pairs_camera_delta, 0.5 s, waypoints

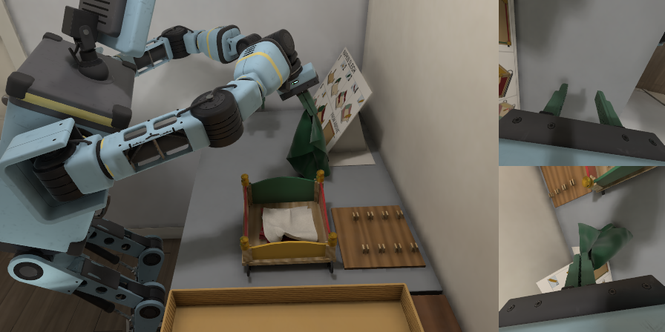R 179 -160 1081, 52 72 46, -85 38 35, 2. L 17 -216 1348, 7 81 58, -100 4 6, 51. Base. Camera 1527, -7 -81 -58

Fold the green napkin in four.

R: position x=-59 y=-50 z=-11 rotation rx=+0.6 ry=-5.7 rz=+4.3 grip=+3 | L: position x=+0 y=+0 z=+0 | base forward=+0 left=+0 turn_left=+0.0
